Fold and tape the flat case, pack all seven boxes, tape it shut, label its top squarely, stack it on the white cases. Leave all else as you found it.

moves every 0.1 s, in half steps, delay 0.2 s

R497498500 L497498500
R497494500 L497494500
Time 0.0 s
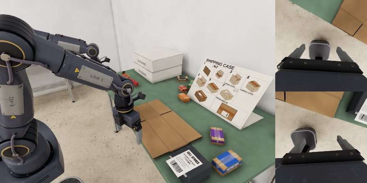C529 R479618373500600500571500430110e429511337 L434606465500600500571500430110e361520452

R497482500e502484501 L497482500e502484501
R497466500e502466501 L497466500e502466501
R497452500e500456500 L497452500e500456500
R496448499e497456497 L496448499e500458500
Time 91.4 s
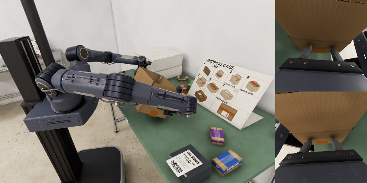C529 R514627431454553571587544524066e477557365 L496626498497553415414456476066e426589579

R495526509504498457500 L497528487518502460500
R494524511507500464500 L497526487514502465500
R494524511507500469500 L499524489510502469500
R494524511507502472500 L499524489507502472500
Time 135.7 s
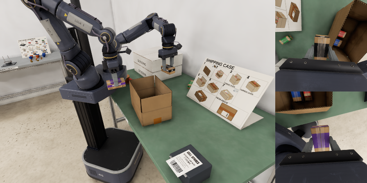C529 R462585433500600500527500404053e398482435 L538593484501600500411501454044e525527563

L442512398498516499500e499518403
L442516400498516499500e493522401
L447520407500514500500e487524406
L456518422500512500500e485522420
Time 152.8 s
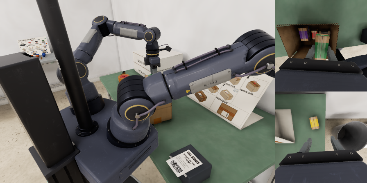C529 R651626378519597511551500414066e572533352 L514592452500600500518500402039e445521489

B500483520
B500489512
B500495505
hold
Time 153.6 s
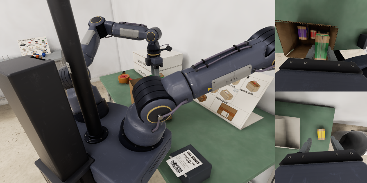C529 R659626390518597513559500419066e583533356 L515592451500600500528500404039e444521481

L504550501
L502540501
hold
hold
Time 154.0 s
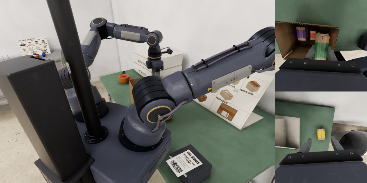C529 R659626390518597513559500419066e583533356 L516597451500600500528500404039e446524481

hold
R499514502 L497522500
R500534503 L497550500e511532512
R500554503 L498580499e517548517
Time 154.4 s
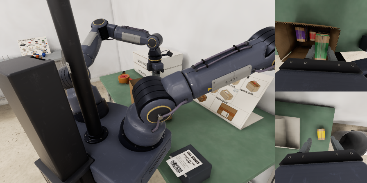C529 R659627390518597513559500419066e584534357 L516599451500600500528500404039e446525482

R503562503 L498600499e524556515
R502566501 L497610500e525562513
R500564503500502500500 L496608499
R499554502 L496594499
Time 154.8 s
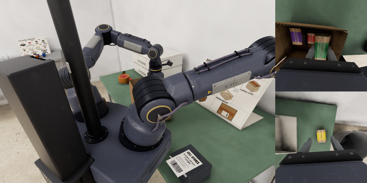C529 R660637391518597513559500419066e586541358 L516615451500600500528500404039e450533484

R500542500 L498576499
R498528499 L498550499
R497520500 L496532499e505528504
R497508500 L497514500e499518504
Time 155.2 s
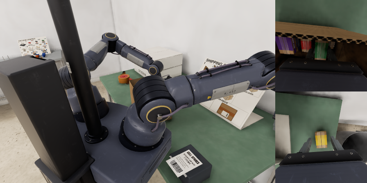C529 R661650391518598513558500419066e587552360 L516638451500600500528500404039e455546486

L497502500
hold
R496498499500500500464 L497498497500500500514
L498498499500500500508
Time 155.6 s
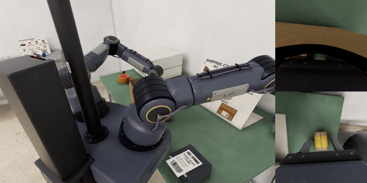C529 R661652391518597513558500419066e588553360 L516641451500600500528500404039e455548486

hold
L497498500
hold
hold
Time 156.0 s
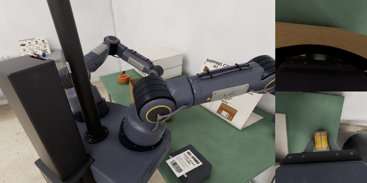C529 R661653391518598513558500419040e588553360 L516641451500600500528500404051e455548486

hold
hold
hold
hold
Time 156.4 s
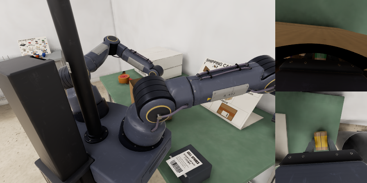C529 R661653391518598513558500419039e588553360 L516641451500600500528500404047e455548486

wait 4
R496496502
hold
hold
hold
R496470499 L497474500
R497440500 L497444500
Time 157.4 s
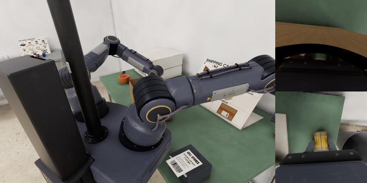C529 R660653392518598513558500419039e588553360 L516641451500600500528500404047e455548486

R498404499 L498410499e480450496
R493386499498494499500 L498390499e474442494
R474382510494478501500 L497380500e472436490
R451390519492460501500 L492378501e469436487
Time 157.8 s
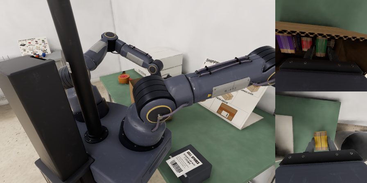C529 R660642391518597513558500419039e586544359 L516630451500600500528500404047e453541486

R426412527489452501500 L466400506e450444492
R405426536489448501500 L436420515e424450497
R394436540489448504500 L406458523e401462501
R394436540489448504500 L386486528e383472500
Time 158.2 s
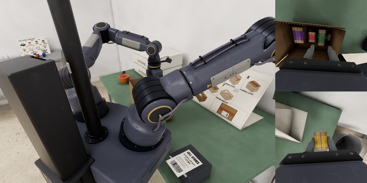C529 R651619395515598512576496435039e580525357 L514605451500600500528500404047e445527484

R397436540490450502500 L381500528e377478492
R397436540492450504500 L381500528e376478481
R393440541493448505500 L378500529e370476465
R392448543493448505500 L379500527e373476452
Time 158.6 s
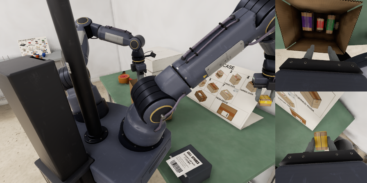C529 R630606404510599509595493469039e570509356 L492600457500600500528500404047e421520483

R386462543493448505500 L379500527e375478438
R385474545493448505500 L382500527e384480427
R382486545495448506500 L404500522
R384494547496448505500 L432500516
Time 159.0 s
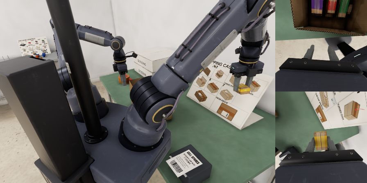C529 R607595413504600506600495507039e561499355 L466600464500600500527500404047e393515473

R383498544498448506500 L462500508
R383498544498448506500
R386498543499448507500 L498498499
R383500544499448507500
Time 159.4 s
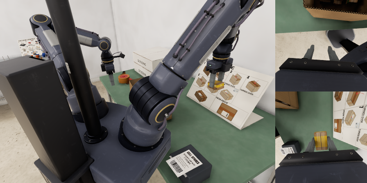C529 R582594423499600503589500545039e557496358 L451600468500600500527500404047e379512461

R381500544499450507500
R383500544499450507500
R385502545501448508500
R383504544502448510500e504522555
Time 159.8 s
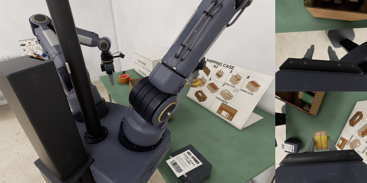C529 R557594433493600501566504575039e556496365 L451600468500600500528500404047e379512461

R383506544502450510500
R386510543504450508500
R383512544505448509500
R383512544505448509500
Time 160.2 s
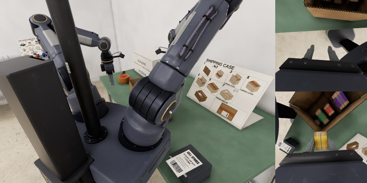C529 R532595444487599497533507594039e556500377 L451600468500600500528500404047e379512461

R388510542507452511500
R389512540507452511500
R409510534506460508500
R436506525505472507500
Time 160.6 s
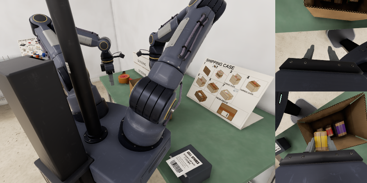C529 R507598454482598495494504600039e552507394 L451600468500600500528500404047e379512461

R465502510503486505500
hold
hold
R501498498500500500500
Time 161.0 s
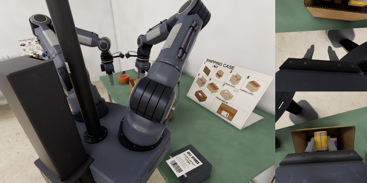C529 R493600460478597494472500596039e547513404 L451600468500600500528500404047e379512461

hold
R500498497
hold
hold
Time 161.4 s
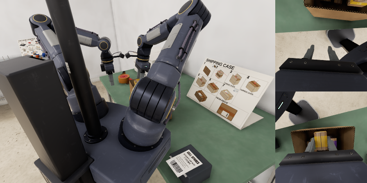C529 R493600460478597493472500596039e547513404 L451600468500600500528500404047e379512461

R503498497 L501498496
R504498495 L504498495
R502498494
hold
hold
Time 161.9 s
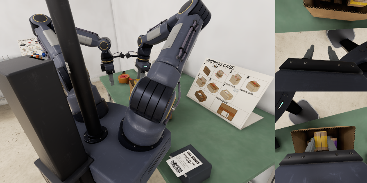C529 R493600460478597494472500596039e547513404 L451600468500600500528500404047e379512462

R501522496
R501548496
R501576498
R501596498e505552535
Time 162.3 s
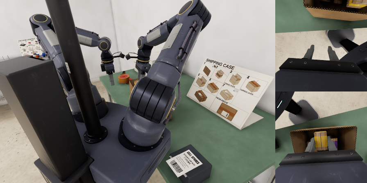C529 R493603459478597493472500596039e547513404 L451600468500600500528500404047e379512462

R501608498
R501610498
R501606498
R501606496
